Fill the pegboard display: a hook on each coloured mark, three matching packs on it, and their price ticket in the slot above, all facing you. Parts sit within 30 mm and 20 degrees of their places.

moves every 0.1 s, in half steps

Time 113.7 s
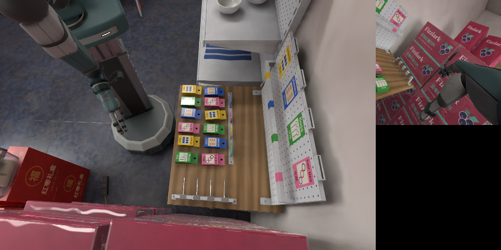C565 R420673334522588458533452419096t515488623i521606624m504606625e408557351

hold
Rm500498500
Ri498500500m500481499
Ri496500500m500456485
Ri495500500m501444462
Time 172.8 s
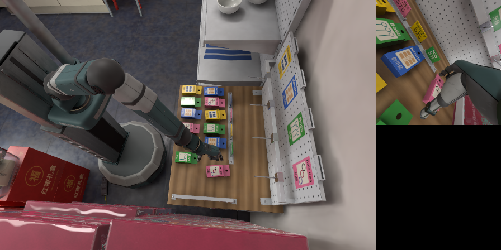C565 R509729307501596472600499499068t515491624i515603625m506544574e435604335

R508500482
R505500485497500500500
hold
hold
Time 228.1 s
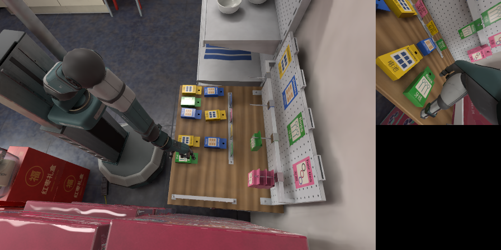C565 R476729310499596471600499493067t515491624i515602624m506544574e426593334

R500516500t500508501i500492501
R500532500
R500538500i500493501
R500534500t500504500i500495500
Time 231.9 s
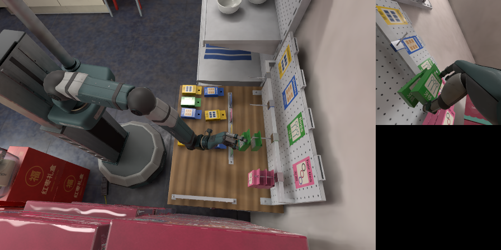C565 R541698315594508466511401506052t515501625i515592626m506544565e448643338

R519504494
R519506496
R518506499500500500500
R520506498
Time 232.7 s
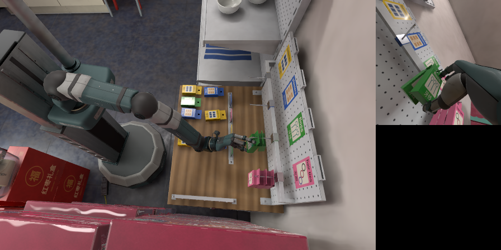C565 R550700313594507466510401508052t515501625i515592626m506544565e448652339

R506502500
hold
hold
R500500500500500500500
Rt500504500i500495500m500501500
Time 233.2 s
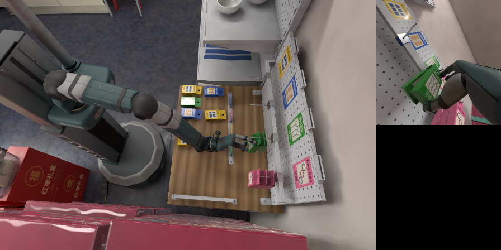C565 R551701313594507466510401508051t515501625i515592626m506544565e448652339

Rt500502500i500498500m500501500
Rt500499500i500501500m500499500
Rt500497500i500503500m500499500
Rt500495500i500505500
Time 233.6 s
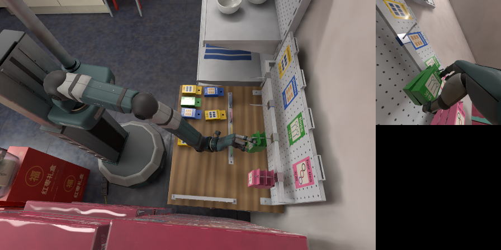C565 R551701313594507466510401508054t515500625i515594625m506544565e448652339

Rt500491499i500509499m500500504
Rm500500506
Rm500500506
Rm500500505
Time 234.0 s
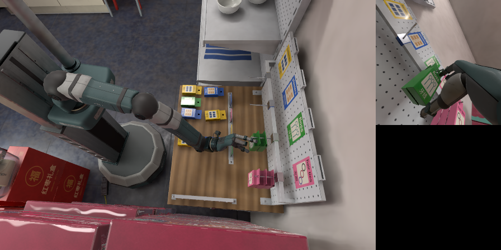C565 R551701313594507466510401508066t515492624i515602625m506543569e448652339

Rm500500504
hold
hold
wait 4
R497500500
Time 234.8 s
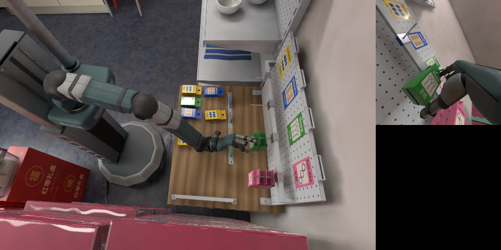C565 R551701313594507466510401508067t515491624i515603625m506543574e448652339

R486500502
R470498503
R450500503500502500500
R436500508501500501500
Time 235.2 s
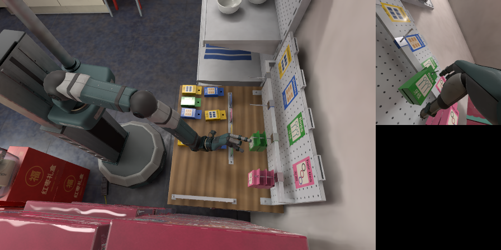C565 R543701314594507465510401508067t515491624i515603625m506543574e448648339

R431508535508496514500
R430512563518488527500
R427516583523484539500
R424520591525482545500
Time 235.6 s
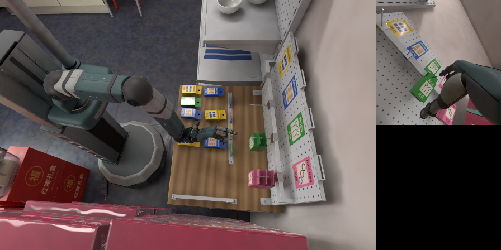C565 R528704327592530475530405497067t515491624i515603625m506543574e448632342

R421522594527482546500
R421522597527482546500
R422522598525484547500
R422524598524484549500
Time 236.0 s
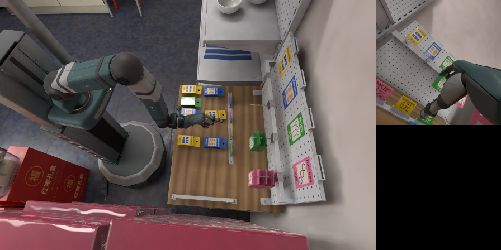C565 R512710347579561493560421487067t515491624i515603625m506543574e444614350

R422524598521484549500
R422524598520484550500
R423524599518484552500
R423526599517484553500
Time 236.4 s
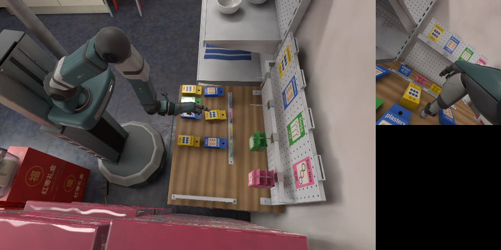C565 R495716366553584510584448486067t515491624i515603625m506543574e438600360

R426528600514484553500
R433532596512486554500
R456540579508490553500
R480546560506496550500
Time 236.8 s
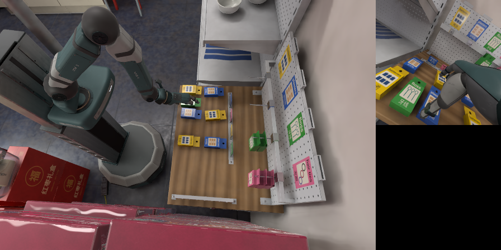C565 R482724384519596520598483490067t515491624i515603625m506543574e431592370

R496542539503498538500
R502530526502500526500
R501516513501500513500
hold
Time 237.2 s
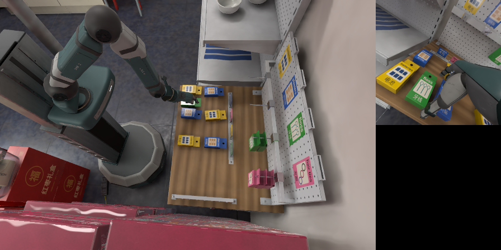C565 R481729388503598521599499490067t515491624i515603625m506543574e431593373

hold
hold
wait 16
R503516509500498500500t500508501i500492501
R504530516500496500500
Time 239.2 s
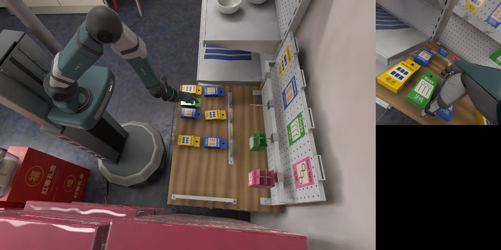C565 R482730389503598521600499490065t515492624i515601625m506543574e432594374

R502538517i500493500
R502532511500498500500t500504500i500495500
R500524506t500503500i500495500
R501514501t500504500i500494500
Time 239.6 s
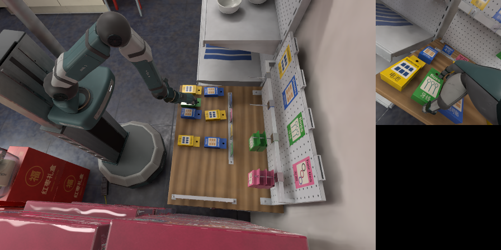C565 R482737391503598521600499492053t516500625i515592625m506543574e436600376

R500508500t500501500i500497500
Rt500506501i500494501m500500498
Ri500494501m500500497
Rt499508501i500492501m500500497
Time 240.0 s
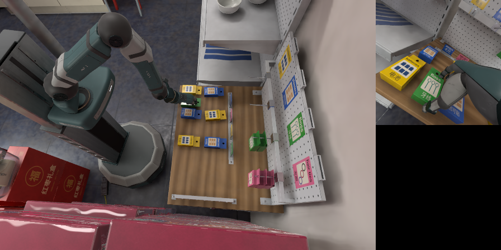C565 R482737391503598521600499492052t516500625i515591625m506543572e437600376

Rm500500497
Rm500500497
Rt500507500m500500497
R500498500m500500497
R500476500
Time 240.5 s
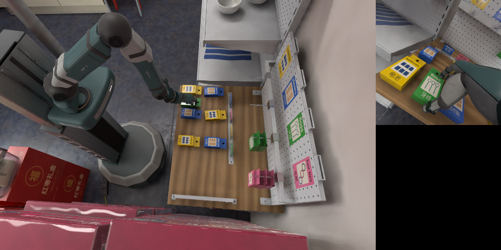C565 R482737391503598521600499492052t515501625i515591626m506543568e436600376

R504450493500502497500m500500497
R522434465503510483500
R545434433507518466500
R564444410509524454500
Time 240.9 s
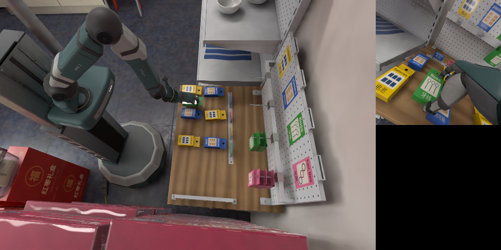C565 R487726385515596523598488486052t515500624i515591626m506543565e432593371

R571452398507528446500
R576458393506528442500
R578458391505526441500
R577460389502524441500
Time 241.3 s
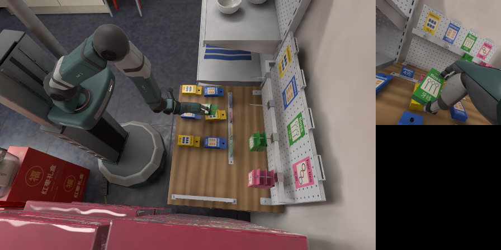C565 R504716364554582521583454467052t515500624i515591626m506543565e438600360

R577462389499522441500
R578462391496520440500
R580462389495518442500
R580462389495518442500
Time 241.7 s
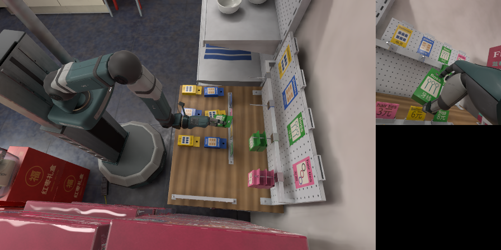C565 R521707343584554510553426459052t515500624i515591626m506543565e444614349

R580466392493516440500
R576474409492512442500
R567484431490508446500
R549492456491504456500
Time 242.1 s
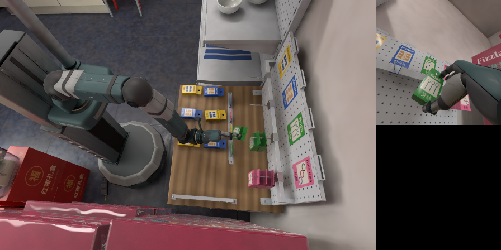C565 R536700326598522502521411459052t515500624i515591626m506543565e448635340

R531498474494502470500
R516500488496500484500
hold
hold
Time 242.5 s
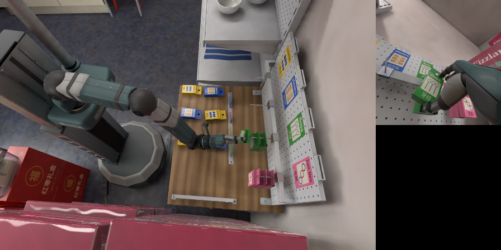C565 R542699321600503500503407463052t515500624i515591626m506543565e448646339

R499502499500500500500
hold
R507500499500500497500
R514500498499500496500
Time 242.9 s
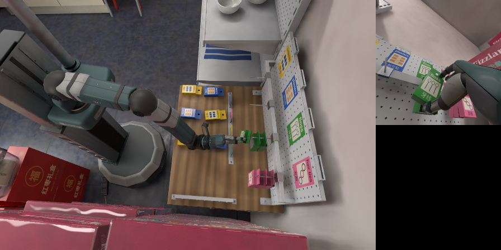C565 R542699321600503500503407463052t515500624i515591626m506543565e448647339

R520502498
R520504498
R518506499
R518506499
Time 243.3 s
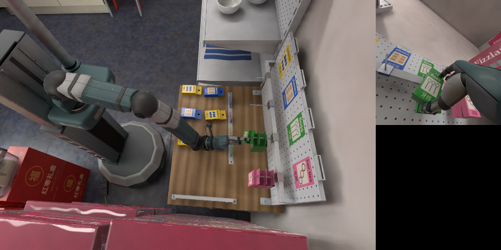C565 R546700321600501500501407463052t515500624i515591626m506543565e448651340

R516506499500500500500
R511504498
R510502499
R507502499
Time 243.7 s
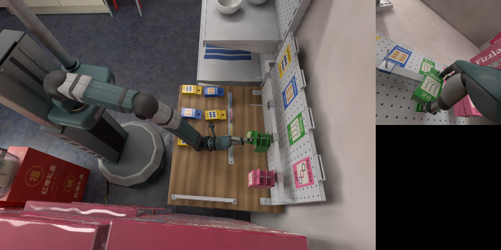C565 R549700320600501500501407464052t515500624i515591626m506543565e448654340

R506502500
hold
R500500500
hold
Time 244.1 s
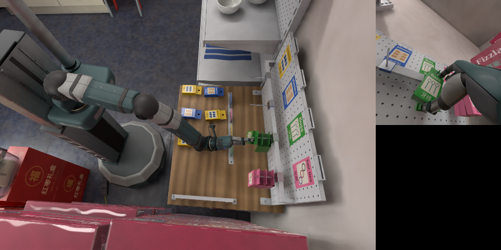C565 R550701320600501501501407464052t515500624i515591626m506543565e448655340

hold
hold
Rt500506500i500495500m500501500
Rt500502500i500498500
Rt500499500i500501500m500499500
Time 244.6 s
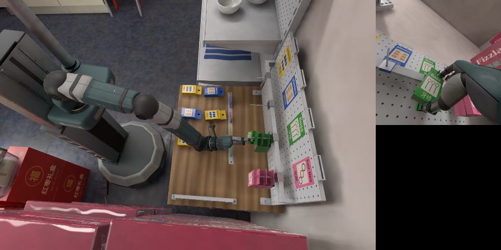C565 R549701320600502500502407464052t515500624i515591625m506544565e448655340

Rt500497500i500503500m500499500
Rt500495500i500505500
Rt500490499i500511499m500500504
Rt500493499i500509499m500500506
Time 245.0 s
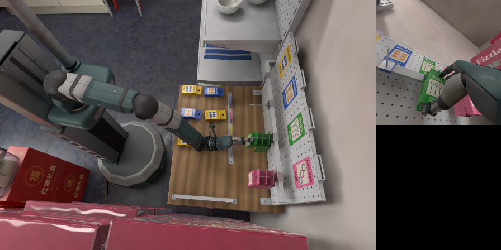C565 R549701320600501500502407464061t515494624i515598625m506543566e448655340

Rt500496500m500500506
Rm500501505
Rm500501504
hold
